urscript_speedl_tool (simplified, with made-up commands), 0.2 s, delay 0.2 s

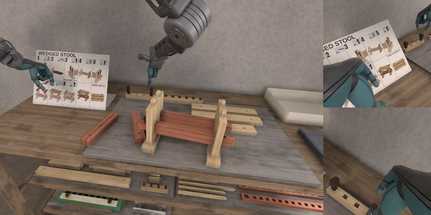R -52 402 941, -17 98 3, 0 -3 100, 22, tips 15 22 124, 15 73 125, 6 43 75, -10 40 66. L -506 362 754, 27 96 -6, -26 1 -97, 22, tips 16 -21 124, 15 -72 125, 7 -43 74, -10 -40 66. Base. Camera 544, 2 52 85, 100 -4 0

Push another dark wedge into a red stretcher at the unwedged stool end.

right: speedl(in_tool([-0.016, 0.009, 0.011, 0.02, -0.01, 0.14]), a=5)
right: rq_move(196)
right: set_thumb([0.000, 0.000, 0.000])
right: set_index([0.000, 0.000, 0.000])
right: set_middle([0.000, 0.000, 0.000])
right: set_ring([0.000, 0.000, 0.000])
left: speedl(in_tool([0.000, 0.000, 0.000, 0.00, 0.00, 0.00]), a=5)
left: rq_move(197)
left: set_thumb([0.000, 0.000, 0.000])
left: set_index([0.000, 0.000, 0.000])
left: set_middle([0.000, 0.000, 0.000])
left: set_ring([0.000, 0.000, 0.000])
set_base([0.000, 0.000, 0.00])
